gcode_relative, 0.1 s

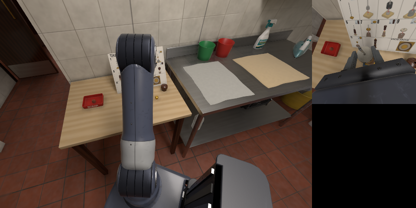R 354 -550 219, 62 -36 -70, -50 -87 0, 45. Camera -32 79 745, 23 -62 -75, -93 -35 0

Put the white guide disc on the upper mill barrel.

G91 G1 X-0.4 Y0.1 Z-0.2 A0.0 B0.0 C0.0 S65.9
